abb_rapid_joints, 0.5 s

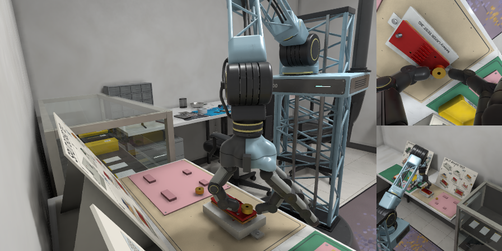R joints 0 58 25 87 -32 42 -84, 782 215 43, 1 0 -100, -55 84 0, 33, tips 0 -29 157, 30 124 157, 0 27 160, -30 125 157. Torso joints 567. Camera 1173 480 357, -64 -73 -24, -74 67 -6
MoveAbsJ [-0.1,57.8,25.1,87.1,-32.2,42.1,-84.1], vmax, fine, tool0;
g_MoveTo 32.9;
Set_thumb [0.0,-29.2,157.4];
Set_index [30.3,124.2,157.2];
Set_middle [0.0,27.0,160.3];
Set_ring [-30.3,124.5,157.0];
Set_torso [566.6];

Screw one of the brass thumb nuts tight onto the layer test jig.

MoveAbsJ [6.6,61.4,36.2,87.0,-45.1,46.7,-129.3], vmax, fine, tool0;
g_MoveTo 22.4;
Set_thumb [0.0,-24.6,157.9];
Set_index [30.3,123.9,157.3];
Set_middle [0.0,21.9,160.3];
Set_ring [-30.3,123.9,157.6];
